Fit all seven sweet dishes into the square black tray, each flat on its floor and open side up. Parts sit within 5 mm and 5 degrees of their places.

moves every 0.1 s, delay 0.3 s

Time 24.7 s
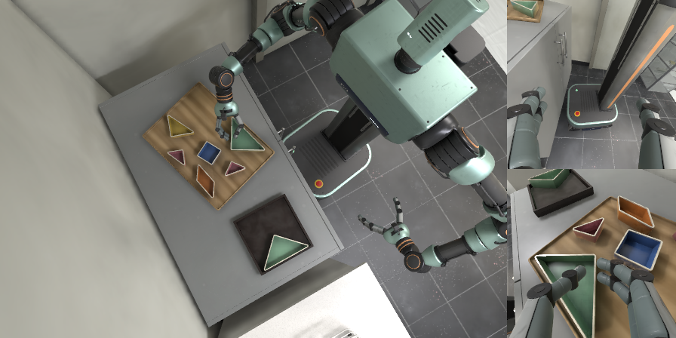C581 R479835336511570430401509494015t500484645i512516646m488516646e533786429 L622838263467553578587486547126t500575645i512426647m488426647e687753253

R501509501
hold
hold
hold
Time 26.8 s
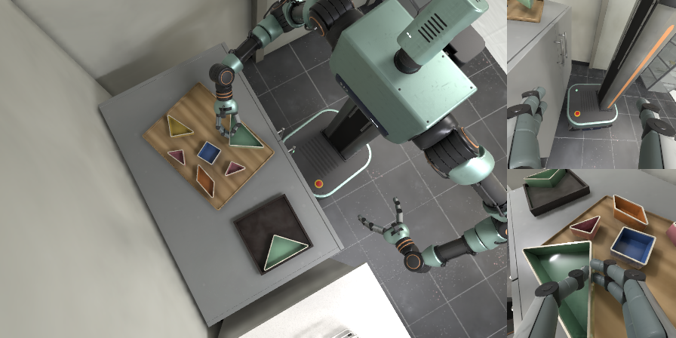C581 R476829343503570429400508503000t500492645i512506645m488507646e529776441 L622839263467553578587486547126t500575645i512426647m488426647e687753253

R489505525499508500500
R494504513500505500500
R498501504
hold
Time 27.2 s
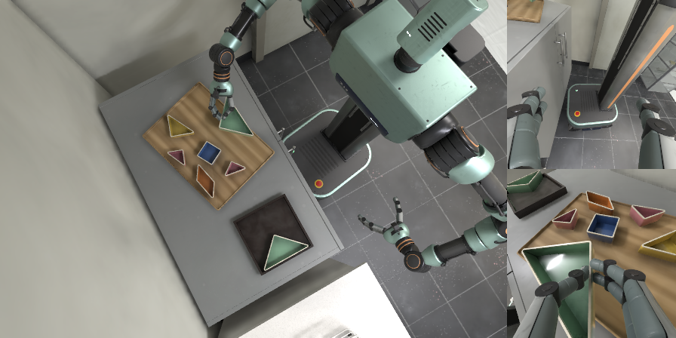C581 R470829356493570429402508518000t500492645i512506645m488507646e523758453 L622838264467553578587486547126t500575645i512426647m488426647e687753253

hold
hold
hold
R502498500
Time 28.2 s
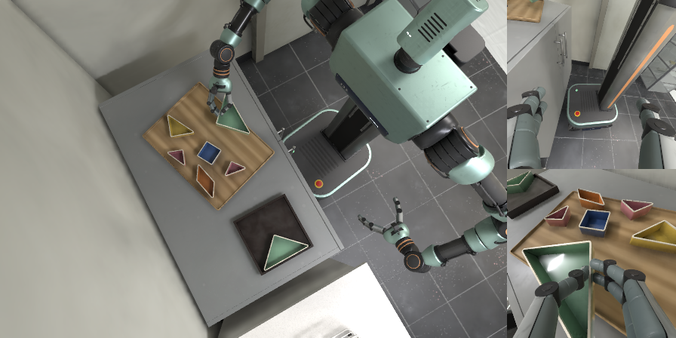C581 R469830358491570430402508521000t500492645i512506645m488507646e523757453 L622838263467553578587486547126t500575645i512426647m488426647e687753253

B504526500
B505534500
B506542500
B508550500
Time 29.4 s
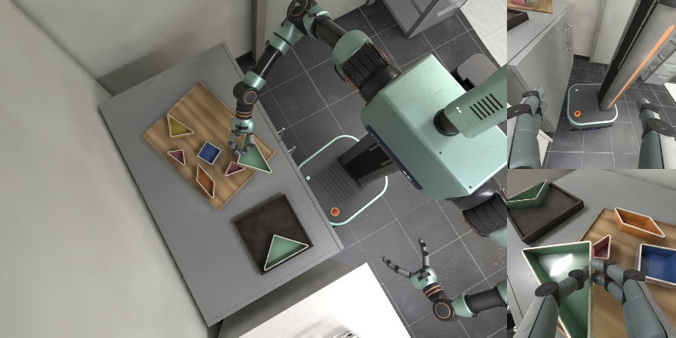C581 R493830313491570430402508520000t500492645i512506645m488507646e549757404 L647838218467553578587486547126t500575645i512426647m488426647e713753205

B510567501
B510562500
B509558500
B508551500
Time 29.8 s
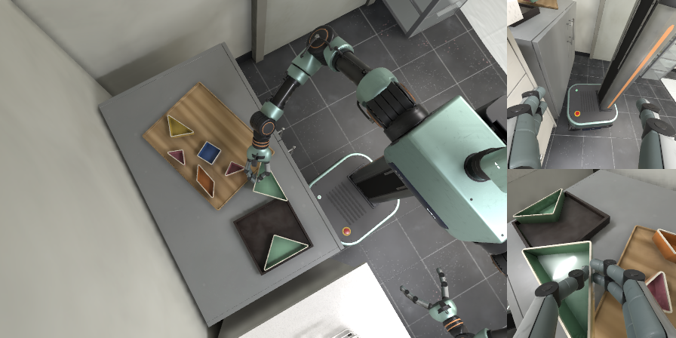C581 R508830286491571430402508520000t500492645i512506645m488507646e564757378 L662839191466553578587486547126t500575645i512426647m488426647e728753179

B507546501
B506539500
B504530500
B503523500
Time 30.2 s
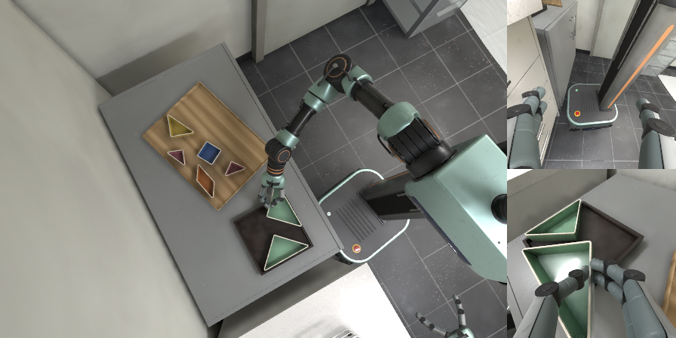C581 R520830264491571430402508520000t500492645i512506645m488507646e575757358 L673839170466553578587486547126t500575645i512426647m488426647e739753159

B502513500
hold
hold
hold
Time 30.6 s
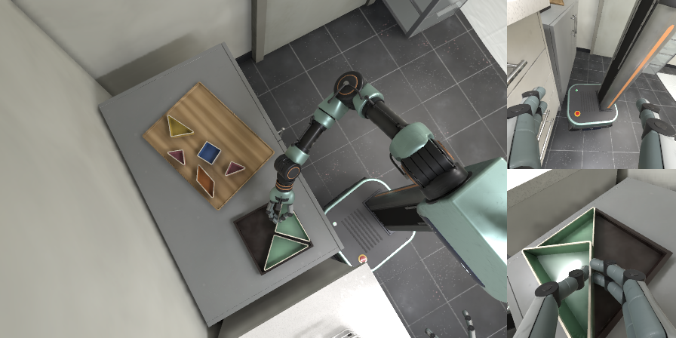C581 R526830253491571430402508520000t500492645i512506645m488507646e580757349 L679839159466553578587486547126t500575645i512426647m488426647e744753150

hold
hold
hold
hold
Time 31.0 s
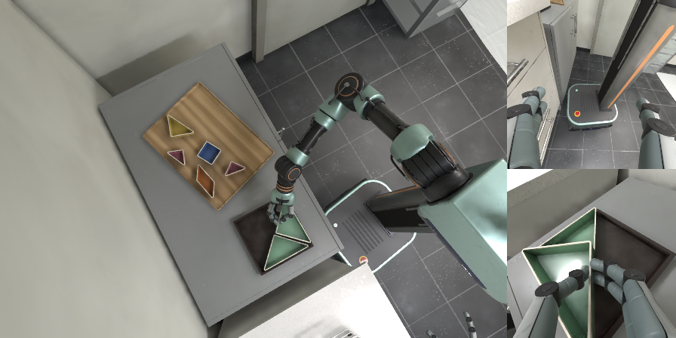C581 R525830254491570430402508520000t500492645i512506645m488507646e580757349 L679838160467553578587486547126t500575645i512426647m488426647e744753150

hold
hold
R500500501500501496500
R500501501501501493500
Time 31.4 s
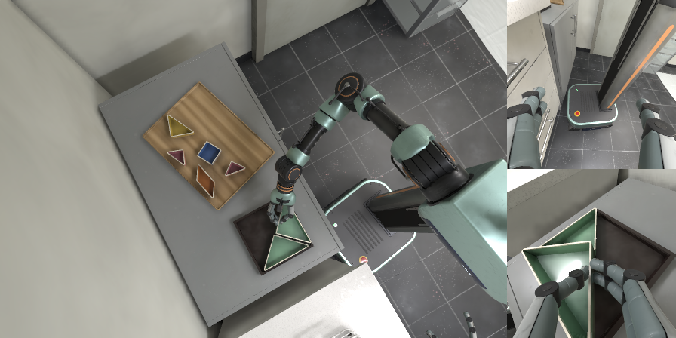C581 R526830254491570430402508520000t500492645i512506645m488507646e580757349 L679839159466553578587486547126t500575645i512426647m488426647e744753150

R500501501501502491500
R500501501501502491500
R500502501
R500502501
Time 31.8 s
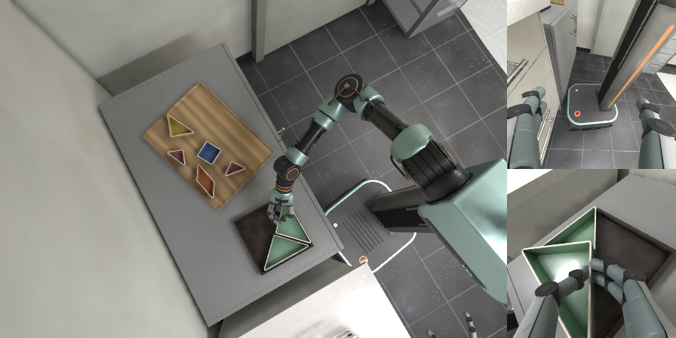C581 R525830254495572430403514521000t500492645i512506645m488507646e579759347 L679838159466553578587486547126t500575645i512426647m488426647e744753150

R501505501
R500508500
R499510499
R499510499
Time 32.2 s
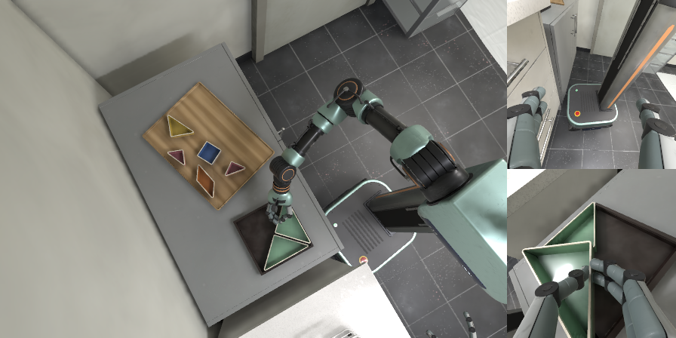C581 R525832254498572431405520523000t500492645i512506645m488507646e580762346 L679838159466553578587486547126t500575645i512426647m488426647e744753150

R500510499
R501510500
R502509500
R502507501
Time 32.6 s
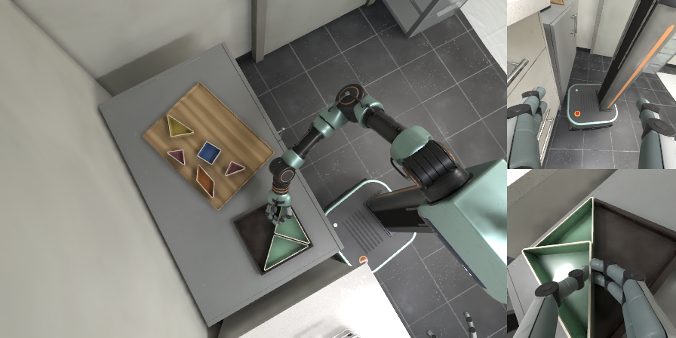C581 R525837254498572431405520523000t500492645i512506645m488507646e583768342 L679838159466553578587486547126t500575645i512426647m488426647e744753150

R501502500
hold
hold
Rt500516491i500490495m500487494
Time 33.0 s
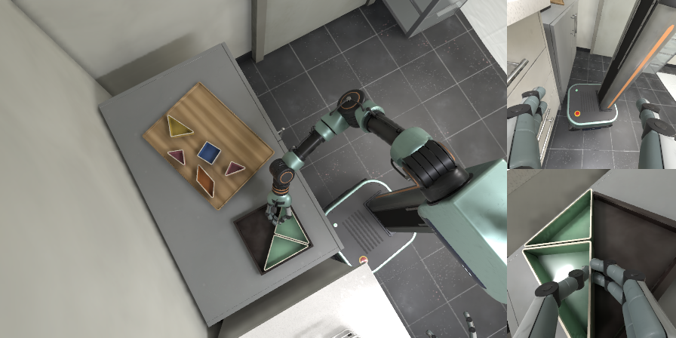C581 R525840253498572431405520523000t500492645i512506645m488507646e585771341 L679838159466553578587486547126t500575645i512426647m488426647e744753150

Rt500500501i500499500m500499500
R500499501t500499500i500501500m500501500
R501497500t500498500i500503500m500503500
R501492500t500497499i500504500m500504500
R500485500t500494499i500506500m500506500
R496476502i500506501
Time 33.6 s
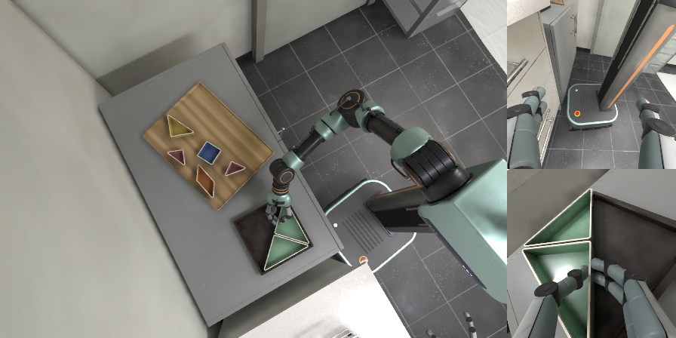C581 R525840253498572431405520523002t500490646i512508646m488509646e584771341 L679838159466553578587486547126t500575645i512426647m488426647e744753150

R489471505501501501500t500496500
R474476511503502501500
R461486517504502502500
R455494522505503502500i500501500
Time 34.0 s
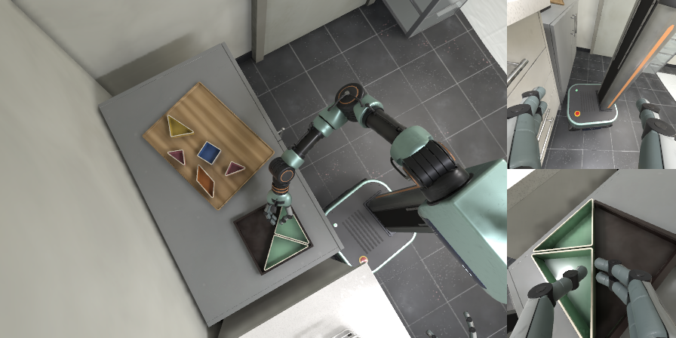C581 R523831254498573431405519524013t500484645i512514646m488515646e579762346 L679838159466553578587486547126t500575645i512426647m488426647e744753150

R455498526505503502500
R457499530505503502500
R460499533505503503500
R464499537506503503500
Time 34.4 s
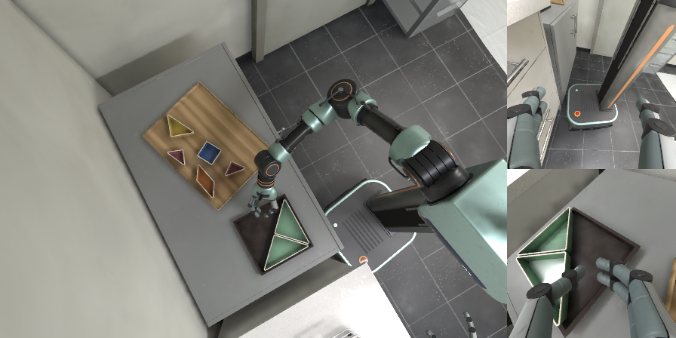C581 R505827263494577437405515528014t500484645i512515647m488515646e572759343 L679838159466553578587486547126t500575645i512426647m488426647e744753150

R467499540506503502500
R471499542506503502500
R475500544506503502500
R479502546505503502500
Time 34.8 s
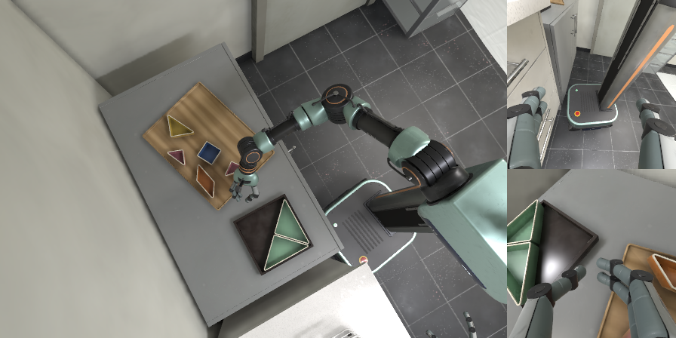C581 R489827278489581443406510533014t500484645i512515647m488515646e567759340 L679838159466553578587486547126t500575645i512426647m488426647e744753150

R483504545505503502500
R488506537505503502500
R492506528
R497504515502501501500
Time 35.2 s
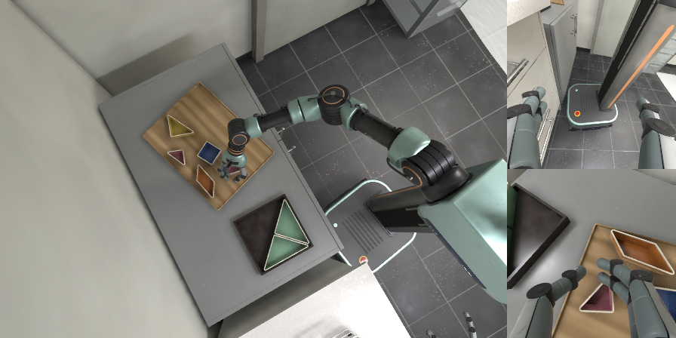C581 R479829300484586451408505538014t500484645i512515647m488515646e564757338 L679838160466553578587486547126t500575645i512426647m488426647e744753150

hold
hold
R501499500
R501500501
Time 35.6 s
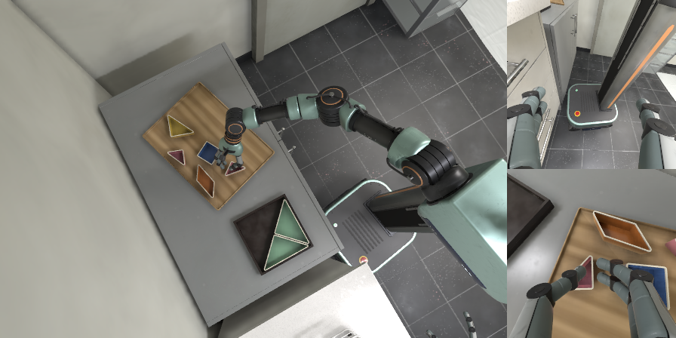C581 R477831305483586453408503539014t500484645i512515647m488515646e563757338 L679838160466553578587486547126t500575645i512426647m488426647e744753150

R500506500
R500512500
R501519500
R500521500
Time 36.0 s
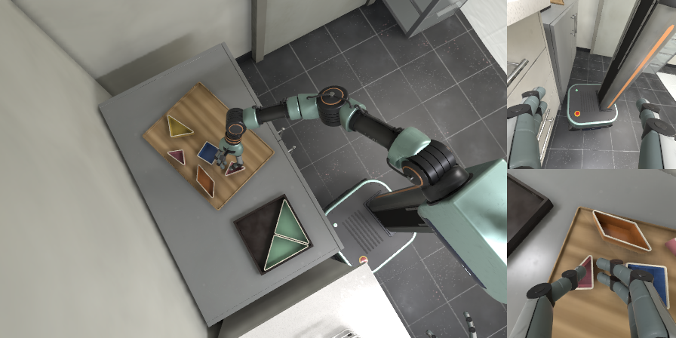C581 R477832305482587453408503539014t500484645i512515647m488515646e563757337 L679838160466553578587486547126t500575645i512426647m488426647e744753150

R501520500
R501513500
R501507500
hold
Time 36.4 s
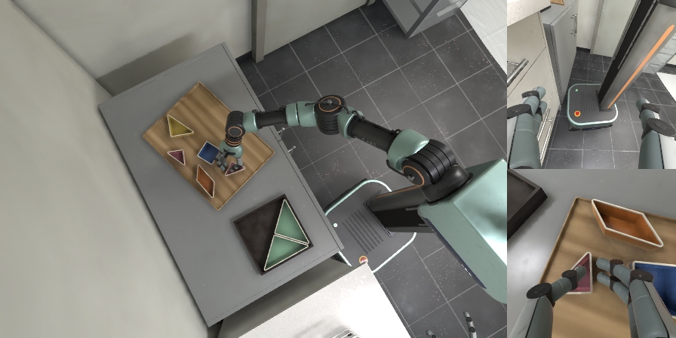C581 R477840305483586453408503539014t500484645i512515647m488515646e562763331 L679838160466553578587486547126t500575645i512426647m488426647e744753150

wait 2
Rt500504500i500495500m500496500
R501500501
Ri500495500m500496500
R501500500t500504500i500495500m500496500
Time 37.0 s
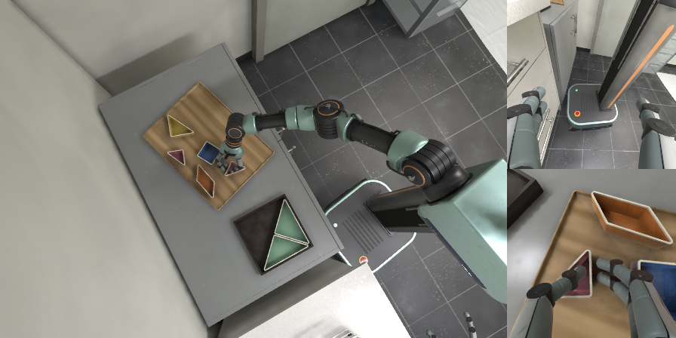C581 R477842305483587453408503539014t500484645i512515647m488515646e562764330 L679838160466553578587486547126t500575645i512426647m488426647e744753150

R501500500t500504500i500495500m500496500
Ri500495500m500496500
Rt500499500i500495500m500495500
R500498500i500500499
